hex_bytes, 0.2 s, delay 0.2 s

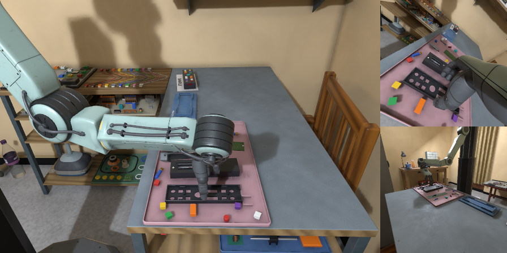R 21 503 532, 0 100 0, 4 0 100, 68, tips 19 13 149, 31 100 150, 8 100 150, -14 48 80. Camera 1359, -2 52 85, 100 3 0

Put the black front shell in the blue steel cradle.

7FB80C81B80080080058C800800800800800800800800800800800800
